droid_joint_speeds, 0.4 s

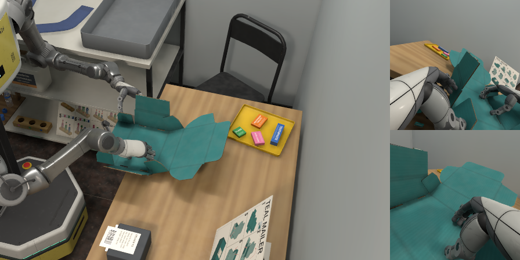R joints 35 31 -57 103 24 -54 61, 618 -9 782, -4 34 -94, 95 29 7, 55, tips 13 15 134, 25 86 136, 6 87 135, -11 87 131. L joints -10 25 -12 120 50 -34 49, 523 187 813, 25 -89 -37, -96 -27 0, 66, tips 12 -10 134, 25 -93 135, 7 -92 135, -11 -92 131. Torso joints 719. Base. Camera 1025 -1110 2137, -12 69 -72, 97 22 5

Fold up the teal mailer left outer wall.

[0.00, 0.00, 0.00, 0.00, 0.00, 0.00, 0.00, 0.47, 0.000, 0.000, 0.000, 0.000, 0.000, 0.000, 0.000, 0.000, 0.000, 0.000, 0.000, 0.000, 0.01, -0.06, -0.01, 0.01, -0.10, -0.04, 0.05, 0.36, 0.000, 0.000, 0.000, 0.001, 0.000, 0.002, 0.000, 0.000, 0.000, 0.000, 0.000, 0.000, 0.000, 0.000, 0.000, 0.000]
